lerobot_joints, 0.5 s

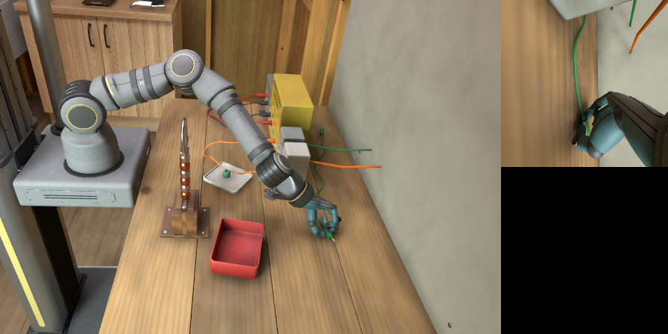R joints -11 65 -51 80 119 30 -134, 653 -222 1, 27 -53 -80, 92 38 5, 3, tips 15 29 90, 15 51 91, 5 37 54. Torso joints 518. Base. Camera 375 -840 644, 10 81 -58, 99 -6 8
{"j1.pos": -11.5, "j2.pos": 65.2, "j3.pos": -50.6, "j4.pos": 79.9, "j5.pos": 119.1, "j6.pos": 30.1, "j7.pos": -133.8, "grip.pos": 3, "thumb_x.pos": 14.6, "thumb_y.pos": 28.9, "thumb_z.pos": 89.7, "index_x.pos": 15.2, "index_y.pos": 51.3, "index_z.pos": 91.0, "middle_x.pos": 5.4, "middle_y.pos": 37.3, "middle_z.pos": 54.1, "t1.pos": 518.2, "forward.pos": 0.0, "left.pos": 0.0, "turn_left.pos": 0.0}

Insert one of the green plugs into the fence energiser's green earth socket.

{"j1.pos": -14.3, "j2.pos": 66.4, "j3.pos": -53.7, "j4.pos": 84.0, "j5.pos": 127.5, "j6.pos": 30.8, "j7.pos": -146.0, "grip.pos": 0, "thumb_x.pos": 15.5, "thumb_y.pos": 31.5, "thumb_z.pos": 88.5, "index_x.pos": 15.2, "index_y.pos": 47.4, "index_z.pos": 90.2, "middle_x.pos": 5.4, "middle_y.pos": 37.2, "middle_z.pos": 54.2, "t1.pos": 518.2, "forward.pos": 0.2, "left.pos": 0.0, "turn_left.pos": 0.0}
